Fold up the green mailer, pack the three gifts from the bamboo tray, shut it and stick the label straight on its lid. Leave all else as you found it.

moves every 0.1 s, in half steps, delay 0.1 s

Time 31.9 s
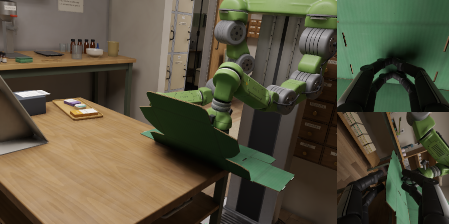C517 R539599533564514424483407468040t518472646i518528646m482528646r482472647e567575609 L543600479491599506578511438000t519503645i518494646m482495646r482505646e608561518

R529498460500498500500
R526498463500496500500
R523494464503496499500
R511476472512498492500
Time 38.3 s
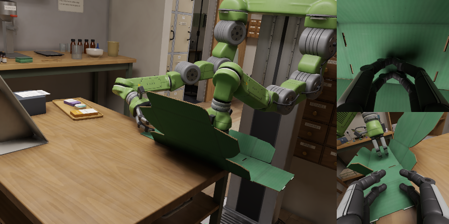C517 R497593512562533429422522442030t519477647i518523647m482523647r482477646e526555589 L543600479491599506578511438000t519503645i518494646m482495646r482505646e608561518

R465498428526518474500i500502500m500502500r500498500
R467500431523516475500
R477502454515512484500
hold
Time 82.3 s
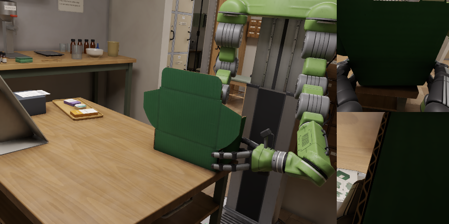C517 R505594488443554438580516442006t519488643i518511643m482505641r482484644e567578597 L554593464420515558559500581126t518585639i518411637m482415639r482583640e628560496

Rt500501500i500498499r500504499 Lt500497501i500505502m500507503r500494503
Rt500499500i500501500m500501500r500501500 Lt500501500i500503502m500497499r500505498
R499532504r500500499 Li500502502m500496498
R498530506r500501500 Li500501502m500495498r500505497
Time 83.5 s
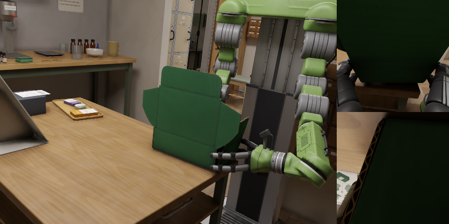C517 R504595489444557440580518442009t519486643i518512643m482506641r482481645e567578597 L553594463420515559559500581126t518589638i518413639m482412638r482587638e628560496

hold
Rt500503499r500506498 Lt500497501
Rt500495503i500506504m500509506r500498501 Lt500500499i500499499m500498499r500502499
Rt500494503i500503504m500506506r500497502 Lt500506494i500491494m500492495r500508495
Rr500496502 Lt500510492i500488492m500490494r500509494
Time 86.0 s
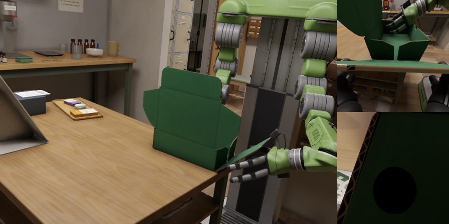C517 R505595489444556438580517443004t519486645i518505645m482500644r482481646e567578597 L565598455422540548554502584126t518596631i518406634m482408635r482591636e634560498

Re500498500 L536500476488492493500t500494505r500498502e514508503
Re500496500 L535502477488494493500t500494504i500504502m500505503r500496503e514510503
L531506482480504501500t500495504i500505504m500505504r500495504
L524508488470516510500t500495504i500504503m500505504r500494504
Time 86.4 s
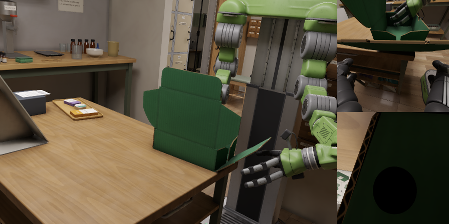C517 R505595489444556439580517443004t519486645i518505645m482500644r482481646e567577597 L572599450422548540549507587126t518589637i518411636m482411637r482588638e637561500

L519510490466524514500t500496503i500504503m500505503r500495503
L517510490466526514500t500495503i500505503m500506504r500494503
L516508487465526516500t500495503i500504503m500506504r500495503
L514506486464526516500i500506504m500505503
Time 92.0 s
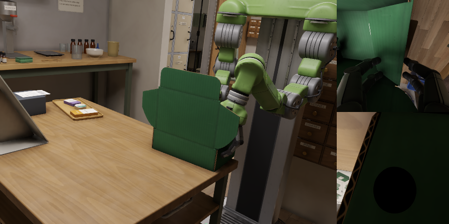C517 R504595489444556439580517443003t519486645i518505645m482500644r482481646e567579597 L545589459476596488582513444049t518530647i518465647m482470646r482531647e611563512

L507514503463500496500t500495498i500510498m500508498r500492498
L510512502461500501500
L511508500458500507500
L511506500458502509500t500496500i500509499m500504500r500495499
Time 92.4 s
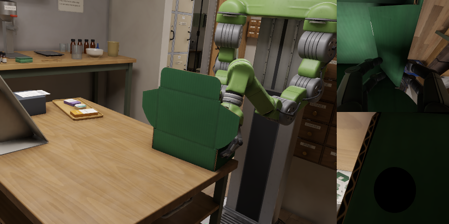C517 R504595489444556439580517443004t519486645i518505645m482500644r482481646e567579597 L546592459479590463582496443039t518525645i518470646m482477644r482524645e613571521

L513506501456504513500i500508499m500504500
L511506500451506519500t500497500i500508499r500496500
L511504500450506523500t500497500i500508499m500504500r500496500
L511502500455506521500t500497500i500508499m500504500r500496500
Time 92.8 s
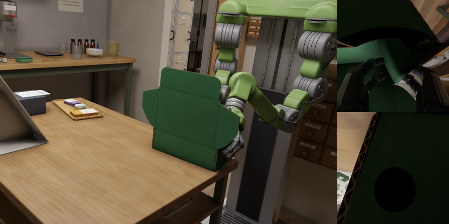C517 R504595489444556439580517443004t519486645i518505645m482500644r482481646e567579597 L547592458468572438582487444031t518521645i518475645m482481644r482520645e623582532

L508500501466506514500t500496499i500509498m500505499r500495499
L507500499482502508500t500496499i500511498m500505499r500494498
L503500497492500503500t500496499i500512498m500505499r500493498
L503500497t500496499i500514497m500505498r500492497
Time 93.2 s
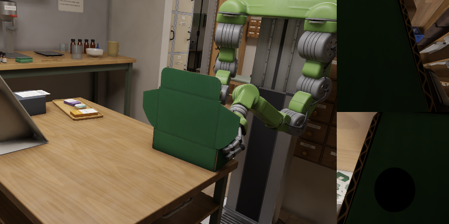C517 R504595489444556439580517442003t519486645i518505645m482500644r482481646e567579597 L548592458461556427582484444026t518517644i518475646m482486644r482518645e634588539

L503498497t500496499i500515496m500505498r500491497
Lt500497499i500516495m500505498r500489496
Rm501478487r501531483 Lt500497499i500518495m500504499r500488496
Lt500496498i500519494m500505498r500487495
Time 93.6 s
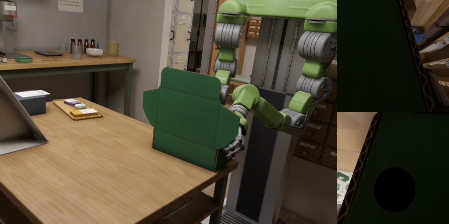C517 R504595489444556439580517442003t519486645i518505645m482500644r482481646e567579597 L548592458461555426582484444022t518513644i518476645m482491642r482517645e634588539

Li500519494
Lr500486495
Lt500497499
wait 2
Lt500494498i500523493m500508497r500483493
Lt500491496i500527490m500513494r500479490
L503498499t500491496i500528489m500513493r500478489
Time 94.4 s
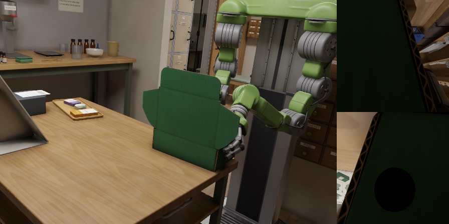C517 R504595489444556439580517442003t519486645i518505645m482501644r482481645e567579597 L548592458461555426582484445020t518512643i518476645m482491642r482517645e634588539

Lm500513493r500477489
L503498497
Lt500491496i500524490
L503498499i500522491
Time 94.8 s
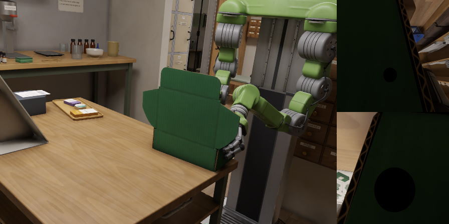C517 R504595489444556439580517442003t519486645i518505645m482501644r482481645e567579597 L549592458461555426582484445015t518511643i518481645m482492641r482515644e634588539

hold
Li500518493
Li500516493m500513494
Li500511495
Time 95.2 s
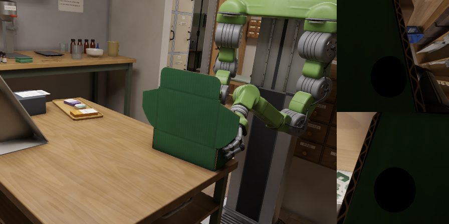C517 R504595489444556439580517442003t519486645i518505645m482501644r482481645e567579597 L549592458461555426582483445005t518509642i518488643m482493641r482513643e635588539

hold
L500498500i500511496
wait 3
Re502490505 L500510500t500496498i500508496m500511495r500484492e507488503
L500524500500502500500t500498499i500506497m500509496r500486493
L500534500t500499499i500505498m500508497r500487494
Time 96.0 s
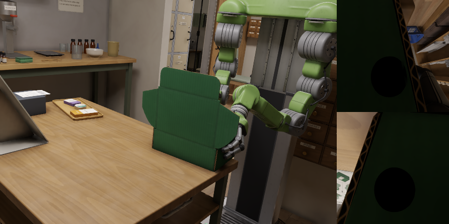C517 R504595489444556439580517442003t519486645i518505645m482501644r482481645e567578597 L549592458461555426582483445005t518509642i518487643m482493641r482513643e635587539

L501544498i500503500m500507498
L501540498i500508497m500504499r500489496
L501538498501502496500t500499500i500506498m500503499r500492497
Li500502499m500501499r500497499
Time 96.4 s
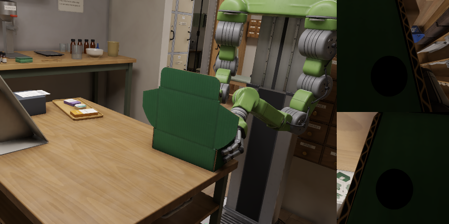C517 R504595489443556439579517442003t519486645i518505645m482500644r482481645e567577597 L548594458460555426582484444006t518510642i518488643m482493641r482514643e635586540

Lt500500499i500499500m500500499r500499500
Rt499517492i501473484m501478487 L501536496t500500499m500499500r500499500
R501500498 L504536495
L504528495
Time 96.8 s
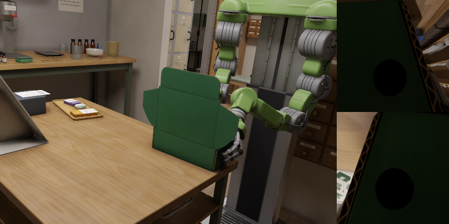C517 R504595489443556439579517442003t519486645i518505645m482500644r482481645e567577597 L548596458463557427582483445009t518512642i518488643m482493640r482517644e634586539

L504522495t500498500r500497499
L504506495r500496499
L504494495
L503492497t500497499r500495498
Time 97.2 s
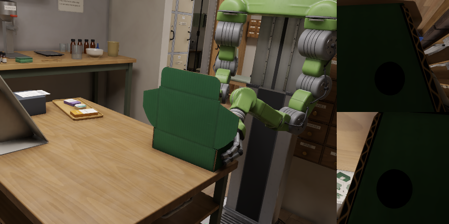C517 R504595489443556439579517442004t518486645i518505645m482500644r482481645e567577597 L548596458464558427582482445009t518512643i518487643m482492641r482517644e634586539

L503494499i500501500
Lm500501500r500495498
hold
Rt500513494i501479488m501483490r501525488 Lr500494498
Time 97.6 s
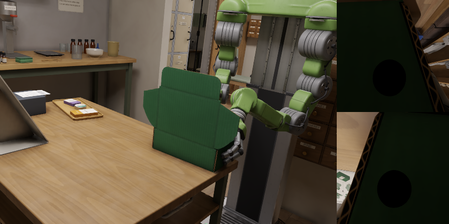C517 R504595489443555439579517442004t518486645i518506645m482500644r482481645e567577597 L548595457463556426582482445009t518511643i518487643m482492641r482516644e634586539

Rt500505498i500492497m500494497r500509497 Li500502499r500494497
Rt500499500i500501500m500501500r500499500 Lt500497498
Rt500499500i500501500m500501500r500499500 Lr500493497
Rt500498500i500501500m500502500r500499500 Li500502499
Rt500498500i500502500m500502500r500499500 Lr500493497
Rt500494500i500507500m500508500r500495500 Lt500497499
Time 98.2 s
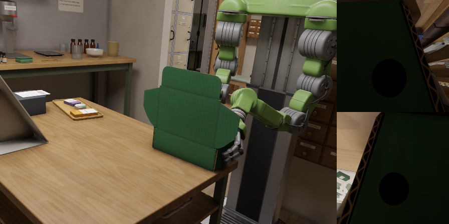C517 R505595489443555439579518442009t519483645i518508646m482503644r482478646e567577597 L548595457463556426582482445008t518511642i518487643m482492641r482516644e635586539

Rt500493501i500516500m500516501r500493500 Lr500492497
Rt500495501i500515500m500517502r500495500 Li500503499
Rt500499501i500509501m500513502r500499501 Lt500496498
R497496501r500502501 Lt500506503i500495503m500492505r500500501
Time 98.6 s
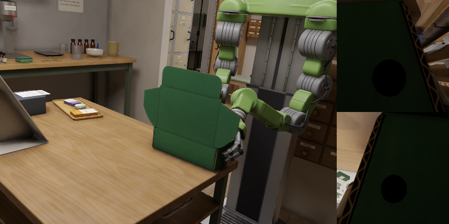C517 R505595489443556439579518442029t519477646i518521646m482518646r482472646e567577597 L548595457462555426582482445008t519511642i518487643m482492641r482515644e635586539

R493478501i500502501r500503500 L502496501t500504503i500499502m500496504r500498501
R490458504499498497500t500501500i500500501m500501500 L501490498t500499501i500505500m500502501r500493499
R494446509508500486500i500498500m500498500r500502500 L501488496499508502500t500493498i500512496m500511496r500487496
R505444515518502473500t500505499i500492498m500492498r500507498 L501488496t500504502i500496502m500494502r500504502
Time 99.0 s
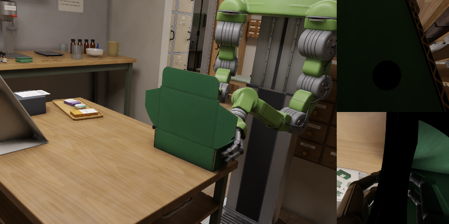C517 R503590489444557440580517442029t519478646i518523647m482522646r482475646e566576596 L548594457461555426581483444010t519513645i518487644m482490644r482514645e635586539

R510444517523502464500t500501500i500499500m500499500r500504500 Li500493503m500490503r500506502
R511448520525502460500t500504499i500494498m500495499r500506499 L502496501t500507502i500492503m500489503r500506502
R510456517522502468500t500500501i500501501m500502501r500500501 Li500496501m500495501r500503500
R507476509511502483500t500502499i500496499m500496499r500503499 Lt500501500i500499500m500499500r500501500
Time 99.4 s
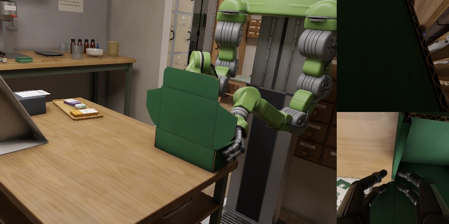C517 R505580493460577451582506443021t519481646i518518646m482517646r482480646e561567588 L548593456459555427580483443021t519518647i518481647m482481647r482519647e635586539

R503492503t500499501i500503501m500503501r500500501 Li500501499m500501500r500499500
R501498503501500498500r500500501 Lt500499500
Ri500503501r500499501 Li500501500
hold
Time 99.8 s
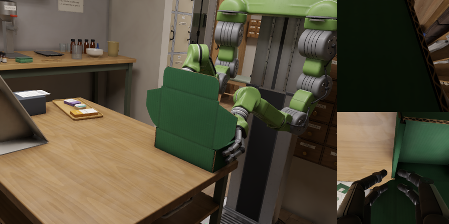C517 R506578494463580453582504442023t519480647i518519646m482519646r482480647e559563585 L548593456459555427580483442021t519518646i518482646m482482647r482518647e635586539

Rt500502500i500499500m500499500r500501500
R501496503501500498500t500506500i500495500m500495500r500505500
R503492503503500497500
R504490506505500493500t500501500i500499500m500499500r500502500
R505490504505502493500t500505498i500492497m500492497r500508497
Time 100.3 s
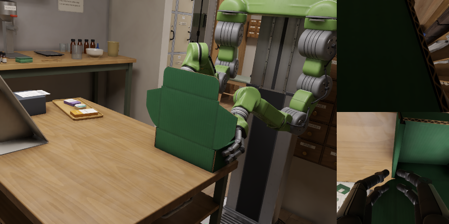C517 R506578494465582455582503442014t519486647i518516647m482516647r482484647e559562584 L548593456459555427580483442020t519518646i518482647m482482647r482518647e635586539

R502490505505502493500t500504498i500494498m500494498r500506498
R505490504505500493500t500501499i500498499m500498499r500502499
R505490504505500493500t500493501i500507501m500508501r500492501
R503488503505500493500t500495502i500505502m500505502r500495502
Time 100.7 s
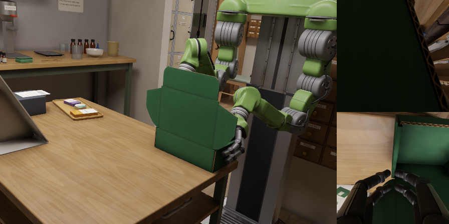C517 R507576495469585458581501442008t519488645i518512645m482512645r482489645e558559582 L548593456459555427580483442020t519518646i518482647m482482647r482518647e635586539

Rt500497501i500504501m500504501r500496501
R500498500501500498500i500501501m500501501
R499502497t500502500i500498500m500498500r500502500
R497502497t500508498i500490497m500490497r500510497
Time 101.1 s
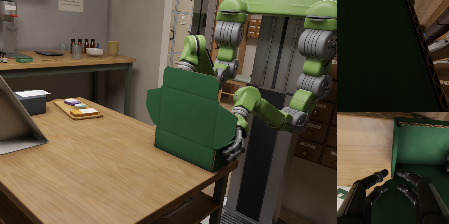C517 R507575495471587459581500442017t519483647i518517646m482517646r482483646e557557581 L548593456459555427580483442020t519518646i518482647m482482647r482518647e635586539

R497504497t500503500i500497500m500497500r500502500
R497504497
R498502495t500505498i500493498m500493498r500507498
R498502495t500502501i500498501m500498501r500501501
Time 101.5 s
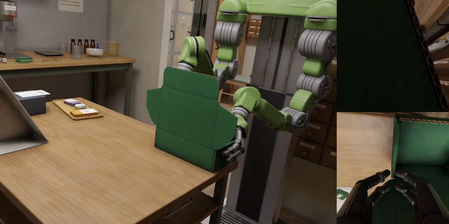C517 R506576494471587459581500442009t519487646i518512646m482513646r482487646e556557580 L548593456459555427580483442020t519518646i518482647m482482647r482518647e635586539

R499508497t500503501i500497501m500497501r500503501
R500516500t500502501i500498501m500498501r500501501
R501522503t500505500i500496500m500496500r500504500
R501524503t500505500i500496500m500495500r500504500
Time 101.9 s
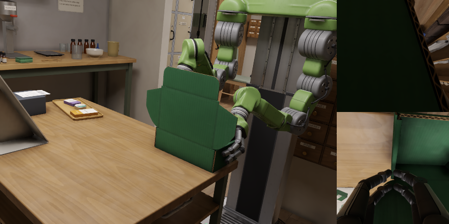C517 R505578493471587459581500442000t519492647i518508646m482508646r482491646e556558580 L548593456459555427580483442020t519518646i518482647m482482647r482518647e635586539

R501524503r500504500
R501528503t500504498i500494498m500494498r500505498
R499532504t500505497i500494498m500494497r500506497
R499530504t500507497i500493498m500493496r500507497 Lt500499500i500502500m500501500r500499500
